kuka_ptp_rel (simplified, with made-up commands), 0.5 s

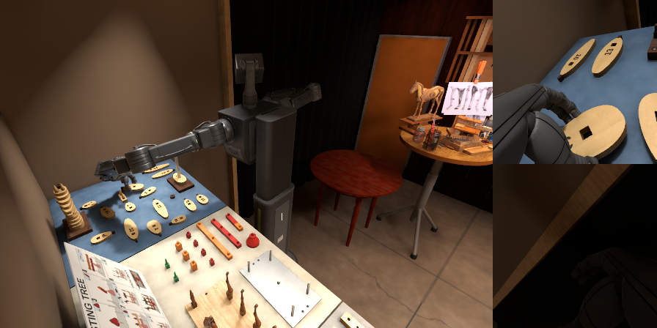R joints 50 105 -63 126 80 -39 18, 403 -398 140, 0 0 -100, 98 20 0, 65, tips 12 0 104, 20 78 105, 6 78 106, -8 34 56, -18 33 50. L joints 71 79 -96 69 142 -58 -70, 450 478 28, -14 -20 -97, -76 65 -2, 47, tips 13 -8 104, 20 -68 105, 5 -68 105, -9 -33 50, -18 -34 46. Torso joints 736. Base. Camera -743 819 789, 61 -61 -51, -71 -70 -2

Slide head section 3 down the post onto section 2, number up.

R: PTP_REL {A1 0.00, A2 -0.14, A3 0.07, A4 -0.04, A5 -0.09, A6 -0.14, A7 0.10}
R: GRIP(65.3)
L: PTP_REL {A1 5.11, A2 2.95, A3 4.12, A4 4.01, A5 -6.88, A6 -5.83, A7 8.59}
L: GRIP(32.0)
L: SET_thumb({thumb_x -0.3, thumb_y 5.1, thumb_z 1.1})
L: SET_index({index_x 0.7, index_y -0.9, index_z 1.0})
L: SET_middle({middle_x 0.1, middle_y -2.4, middle_z 0.5})
L: SET_ring({ring_x 0.1, ring_y -1.1, ring_z -1.2})
L: SET_little({little_x -0.6, little_y 0.1, little_z -2.3})
